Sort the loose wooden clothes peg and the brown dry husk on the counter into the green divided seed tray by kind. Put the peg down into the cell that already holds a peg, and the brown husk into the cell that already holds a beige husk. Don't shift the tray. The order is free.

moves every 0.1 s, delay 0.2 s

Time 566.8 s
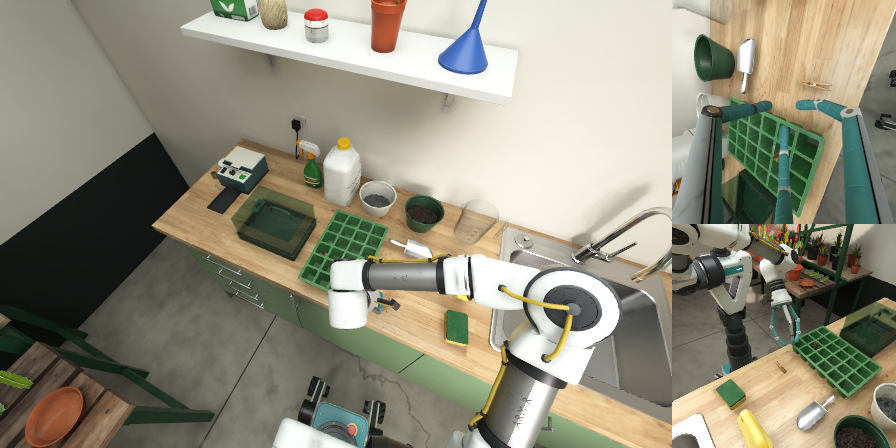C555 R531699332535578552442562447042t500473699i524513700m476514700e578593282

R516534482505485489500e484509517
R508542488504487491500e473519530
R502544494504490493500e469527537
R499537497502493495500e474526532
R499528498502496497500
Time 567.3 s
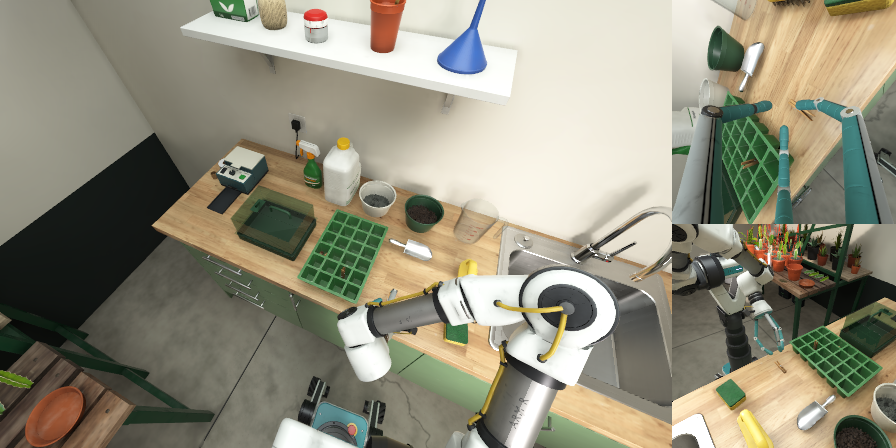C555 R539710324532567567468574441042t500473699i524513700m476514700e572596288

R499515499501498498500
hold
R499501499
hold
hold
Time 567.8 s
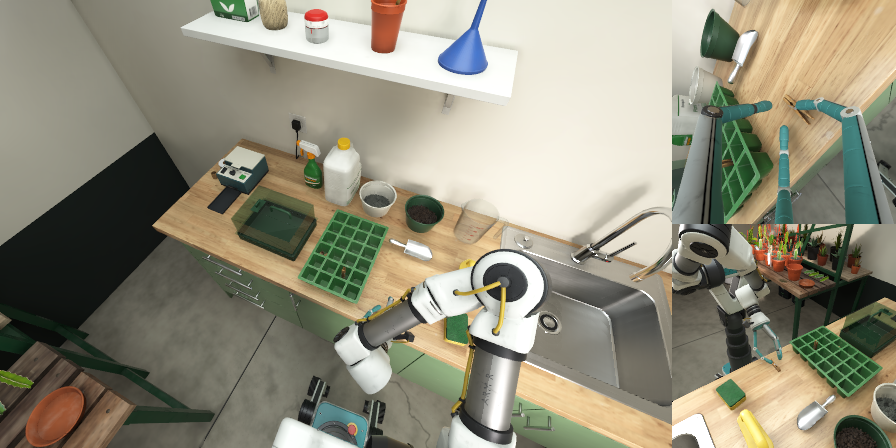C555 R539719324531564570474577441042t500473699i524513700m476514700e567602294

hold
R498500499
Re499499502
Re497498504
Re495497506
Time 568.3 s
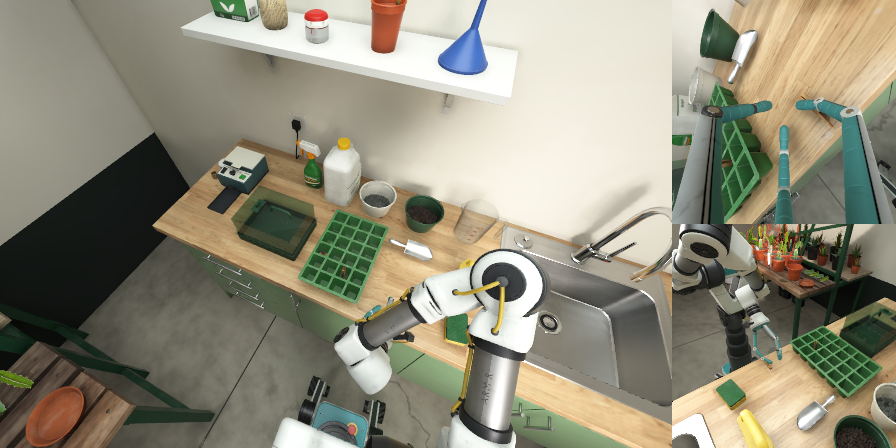C555 R540720324531564570474577441042t500473699i524513700m476514700e567602294

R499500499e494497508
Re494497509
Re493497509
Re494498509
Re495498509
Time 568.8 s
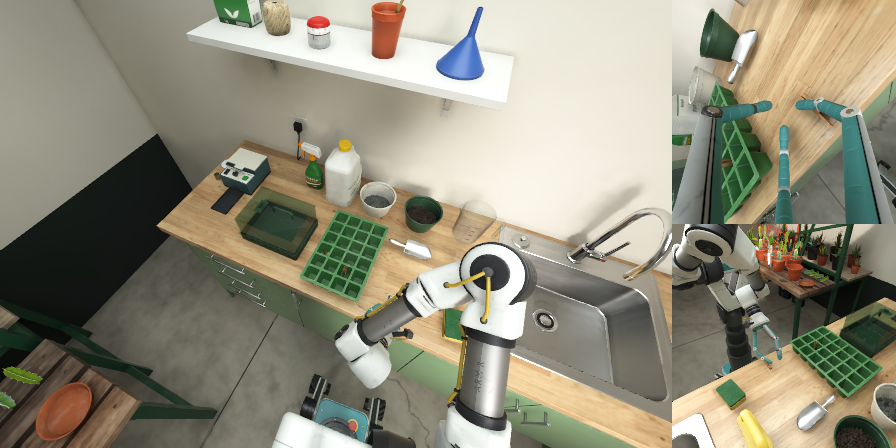C555 R541725327531564570474577441042t500473699i524513700m476514700e565607300

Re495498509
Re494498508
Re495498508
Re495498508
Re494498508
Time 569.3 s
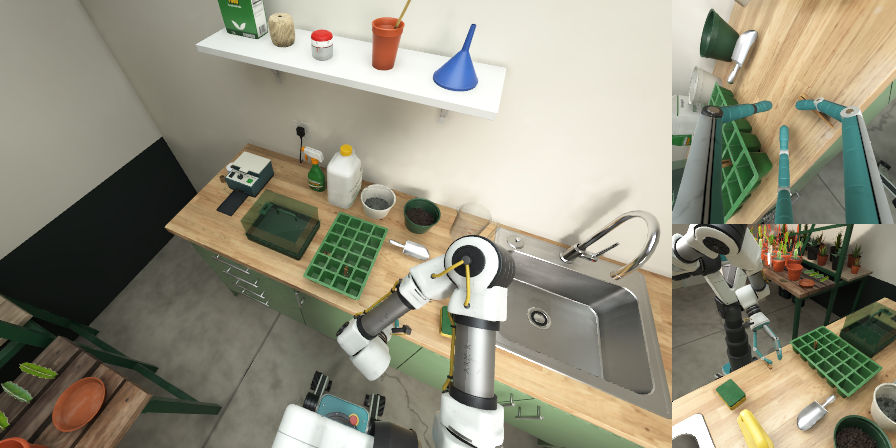C555 R542736333531564570474577441042t500473699i524513700m476514700e563616310

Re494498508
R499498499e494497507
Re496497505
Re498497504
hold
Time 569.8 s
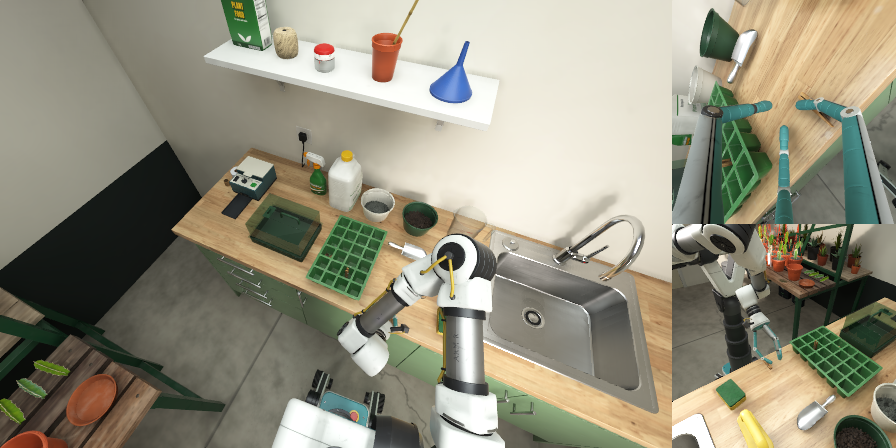C555 R543745335531564570474577441042t500473699i524513700m476514700e562625315

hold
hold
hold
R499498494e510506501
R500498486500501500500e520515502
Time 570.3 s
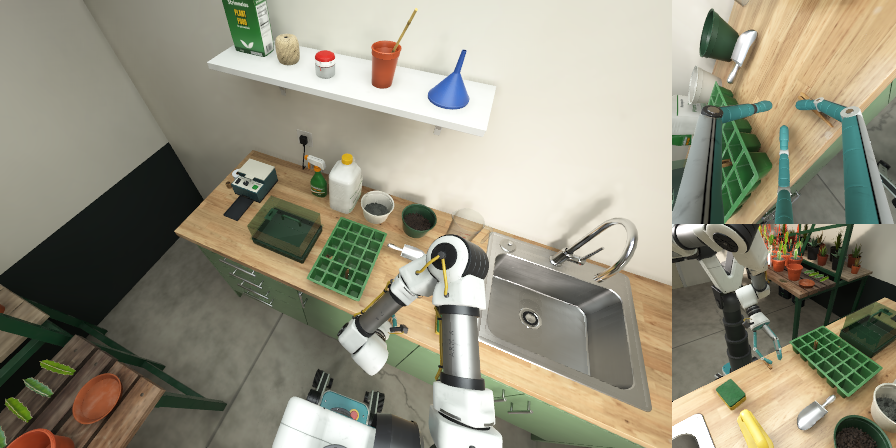C555 R544749336531564570474577441042t500473699i524513700m476514700e561629317

R502499474500502500500e528529503
R504499466500503500500e524534503
R504499466
R503498473501502500500
R501498484
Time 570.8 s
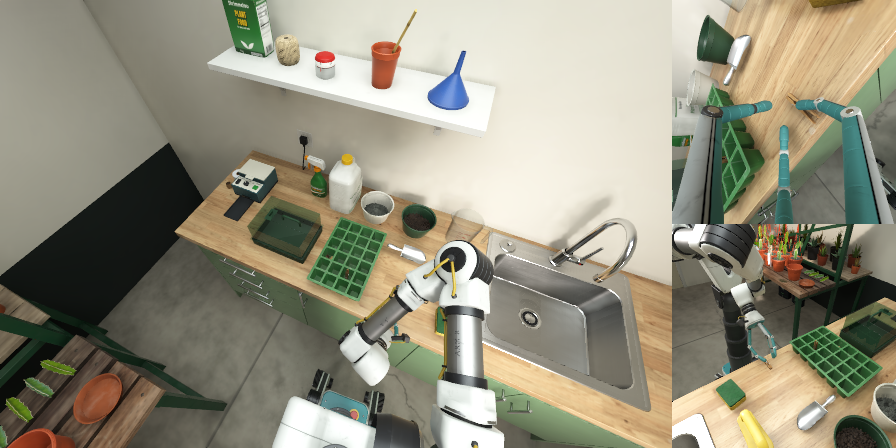C555 R545749327533565569473576441042t500473699i524513700m476514700e569639318

hold
R499499497
hold
hold
hold
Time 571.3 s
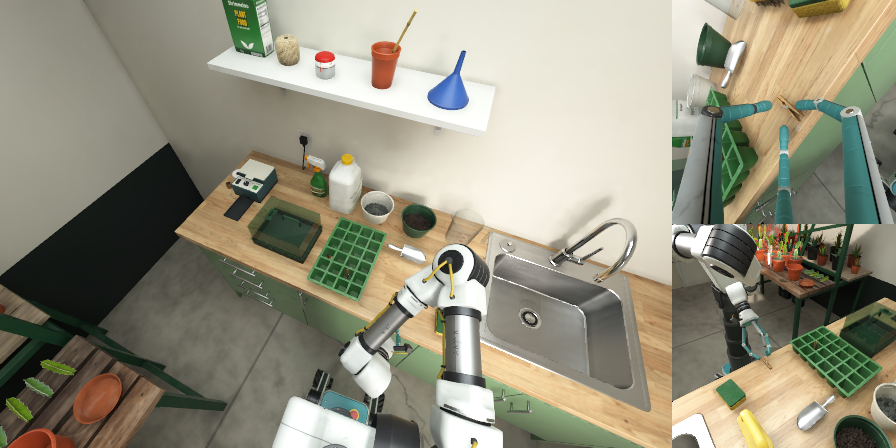C555 R546749323533564569472577442042t500473699i524513700m476514700e568642319

R499505498t500504500i495498500m505497500
R500511497499499499500
R501513496t500504500i496498500m505497500
R501511496t500504500i496497500m505497500
R500507497500499500500t500504500i496497500m505497500
R499505498t500504500i496497500m505497500
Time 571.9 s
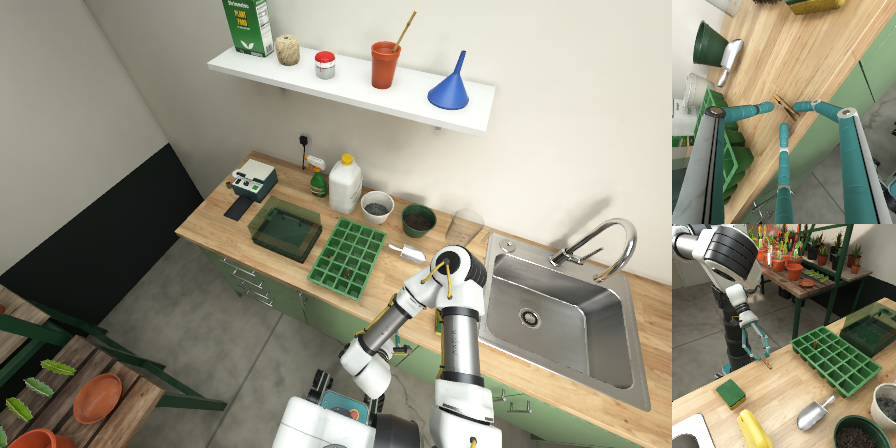C555 R546752322533564569473576442033t500477699i519511699m481511700e568645320

Rt500504500i496498500m505498500
Rt500504500i495499500m505498500
Rt500504500i495500500m505499500
Rt500504500i496499500m505498500
Rt500504500i500502500m500501500
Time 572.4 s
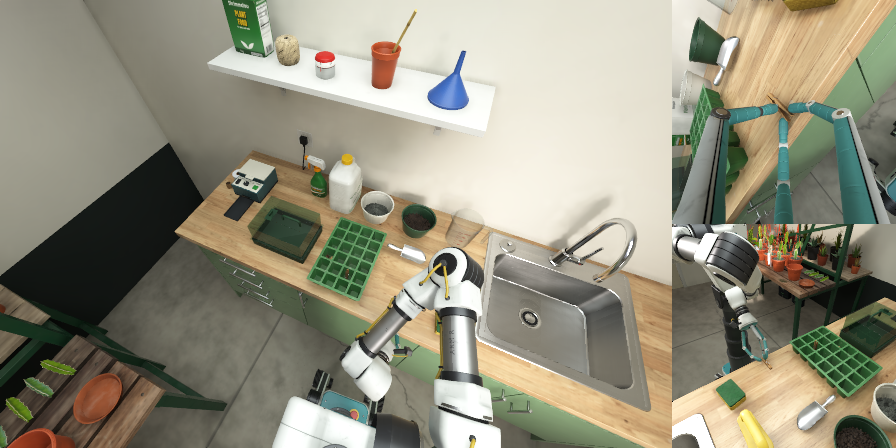C555 R546754322532564569473576441015t500484699i513506699m489505699e568648320

Rt500504500
Rt500504500
Rt500504500
Rt500504500
Rt500504500
